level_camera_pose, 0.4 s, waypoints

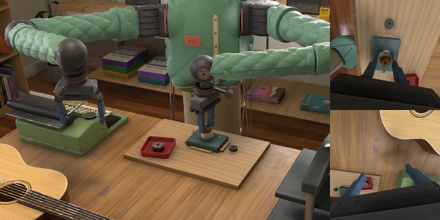R -299 717 1327, 0 100 0, -99 0 15, 110. L 75 862 1488, 1 100 0, -63 0 -78, 42. Camera 949, -4 47 88, 100 7 0
R425679582500600500401500515110 L519715622501600500437500422042

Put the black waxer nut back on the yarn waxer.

L519712622
